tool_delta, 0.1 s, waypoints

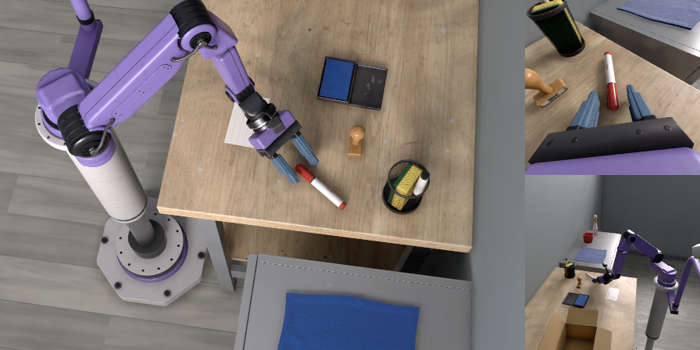R 44 1341 597, 58 58 -57, -70 0 -72, 50. Camera 2242, -3 92 40, 100 3 0

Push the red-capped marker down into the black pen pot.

R500500500500499500460
